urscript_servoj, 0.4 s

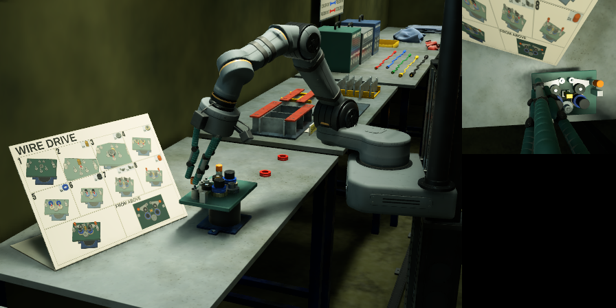R joints 28 -83 31 78 -40 72 15, 537 253 151, 34 -2 -94, 44 -88 18, 17. Torso joints 716. Base. Camera 181 1736 699, 17 -94 -31, -98 -18 1
servoj([0.4897, -1.4448, 0.5393, 1.3666, -0.6916, 1.2621, 0.2571])
rq_move(221)
set_torso([0.716])
set_base([0.000, 0.000, 0.0000])

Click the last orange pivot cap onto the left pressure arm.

servoj([0.5027, -1.4626, 0.5469, 1.3825, -0.6882, 1.2370, 0.2794])
rq_move(236)
set_base([0.000, 0.000, -0.0002])
